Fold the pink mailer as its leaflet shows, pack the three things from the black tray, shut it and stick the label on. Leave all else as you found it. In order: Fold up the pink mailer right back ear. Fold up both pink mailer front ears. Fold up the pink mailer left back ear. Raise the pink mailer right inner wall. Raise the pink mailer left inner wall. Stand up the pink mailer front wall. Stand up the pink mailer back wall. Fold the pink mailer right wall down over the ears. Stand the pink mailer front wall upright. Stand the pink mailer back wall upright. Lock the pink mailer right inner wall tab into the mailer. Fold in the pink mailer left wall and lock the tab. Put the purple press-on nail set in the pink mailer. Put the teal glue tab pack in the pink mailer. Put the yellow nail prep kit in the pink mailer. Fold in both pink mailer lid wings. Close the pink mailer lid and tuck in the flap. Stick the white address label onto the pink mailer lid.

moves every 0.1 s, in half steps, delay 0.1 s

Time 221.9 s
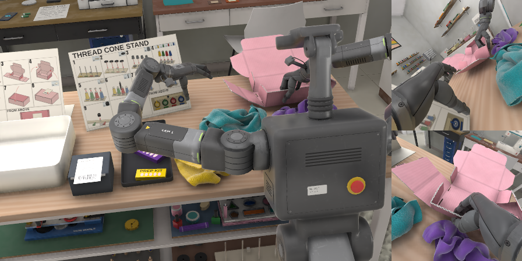C533 R575699601467594489479504598000t515540622i520552624m503554624r488555620l472552609e669633557 L496685606543587526426550455096t515512623i521394624m504393625r488393621l472396602e445669510

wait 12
Rt504530484i499481490m502491495
hold
L504500499498498500500
L521490510489492496500
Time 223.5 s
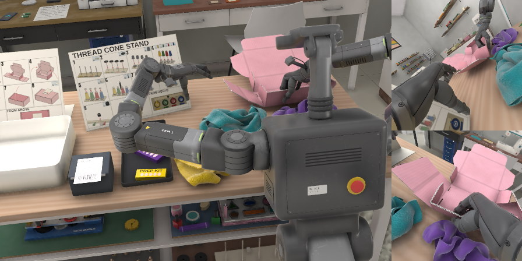C533 R575699601467594489479505598000t516540622i521552624m505554624r488555620l472552609e669633557 L496685606543587526426550455096t515512623i521394624m504393625r488393621l472396602e445669510

R500502498498500500500 L541480519479484492500
R497500508486502498500 L554472527471478489500
R489500516473504493500 L558472528469474489500
R481498519467504492500 L556472530469474489500e522460540
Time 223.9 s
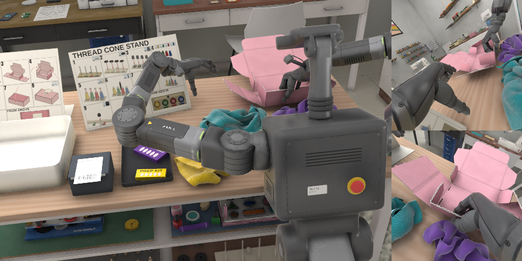C533 R575699602468593484480510597000t516540622i521552624m505554624r488555619l472551609e668633557 L503681610545588518435546440096t515512623i521394624m504393625r488393621l472396602e446667514

R473500514466504494500 L554472527469476489500
R469500505470502495500e449510526 L554470527469476489500
R466502498474502496500e447508524 L556470526469476489500
R464502496478500496500e448508522 L554472527469476489500
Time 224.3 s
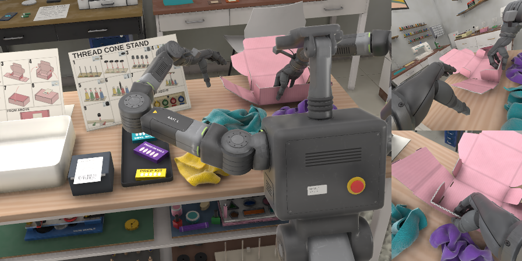C533 R569698604472589464483532593000t516540622i521552624m505554624r488555619l473550609e659635562 L514675615550587507450535421096t515512623i521394624m504393625r488393621l472396602e451660521

R466502496480500497500t503530485l500501500 L554472527469476489500
R478506498488500498500 L554474527469476489500
R492514499 L554476527469476489500
R500514498 L552478527469474491500
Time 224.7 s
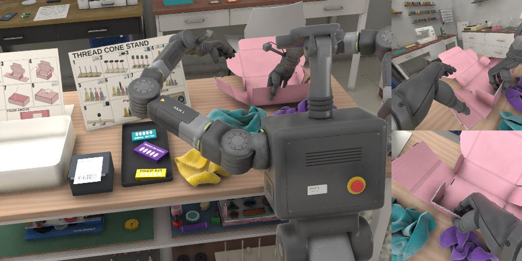C533 R563699604473585455484542589000t516539623i521552624m505554624r488555619l473551609e650637566 L525670621556583497466520408096t515512623i521394624m504393625r488393621l472396602e457652529

R504514499 L551482525469474491500
L544488526467476488500
R502508498 L540496527467476488500
L536502526469476489500
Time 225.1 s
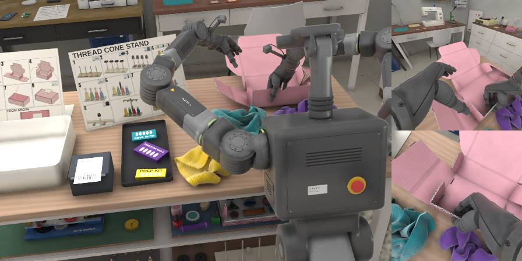C533 R563700604473586456484541590000t516539623i521552624m505554624r488555619l473551609e650638566 L534666626563577489483501402096t515512623i521394624m504393625r488393621l472396602e466646536

Re498504502 L532508526469476489500e544480530
L528512525469476489500
L528514525469474489500
L528516525469474489500
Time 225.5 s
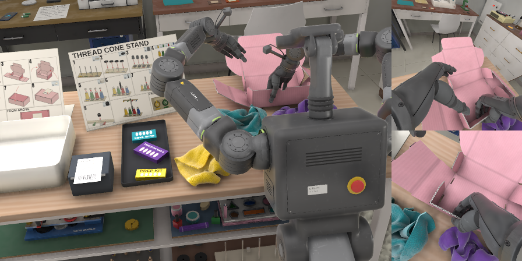C533 R563701604473586456484541590000t516539623i521552624m505554624r488555619l473551609e650638566 L540667631571569485498480402096t515512623i521394624m504393625r488393621l472396602e474642542

L526516525469476489500
L526518525469476489500
L524516524471478491500
L518510515481484495500
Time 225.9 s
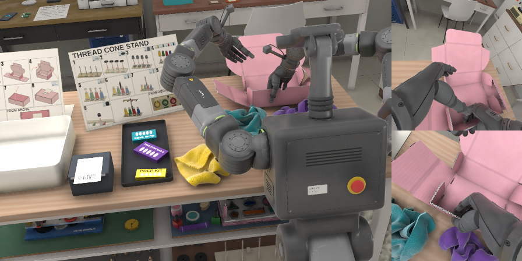C533 R563701604473586456484541590000t516539623i521552624m505554624r488555619l473551609e650638566 L546670637579559484512459409096t515512623i521394624m504393625r488393621l472396602e482642547

hold
L500502498498498500500
hold
Rt504530485m499490495
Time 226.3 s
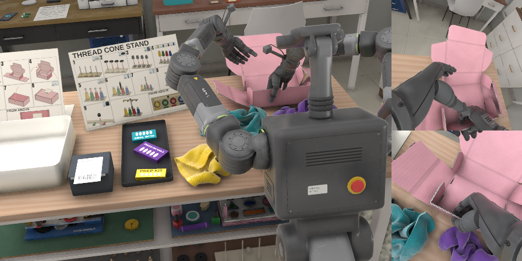C533 R564701604473586456484541590000t516539623i521552624m505554624r488555619l473551609e650638566 L547671638581557484516453413096t515512623i521394624m504393625r488393621l472396602e486642550

hold
hold
hold
Ll501503502
Lt500504498i500495498m500498499l500501501
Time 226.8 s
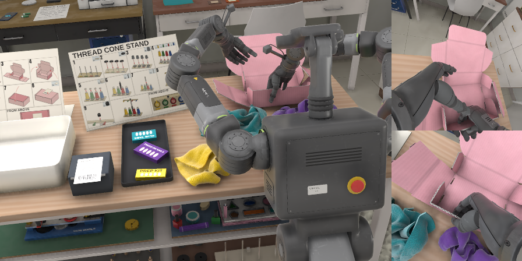C533 R563701604473586456484541590000t516539623i521552624m503554624r488555619l473551609e651638566 L547671638581557484516453413096t515512623i521394624m504393625r488393621l472396602e486642550

Lt497513494i500486492m500490495r500494497l500499500
Lt500519489i500482489m500486491r500486491l499490493
Lt502520486i500483488m500480486r500483488l498484487
Li500489490m500486488r500483487l498484485
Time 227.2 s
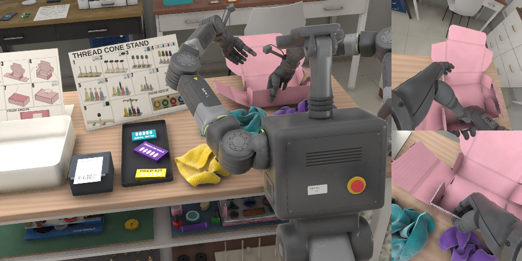C533 R563701604473586456484541590000t516539623i521552624m503554624r488555619l473551609e651638566 L547671638580557484516453413096t514527616i521379616m504382619r488384616l472392600e486642550

Li500493493m500490492
Lt501502497r500493494
Li500498498
Lr500499499l499496496
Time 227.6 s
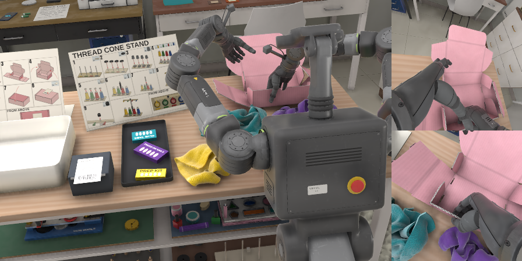C533 R563701604473586456484541590000t516539623i521552624m503554624r488555619l473551609e651638566 L547671638580557484516453413096t517537608i521370607m504370609r488370605l471380590e486642550

Lt498500499
R502508498 Lt498500499l499496496
R502510498 Ll499497496
R502512498
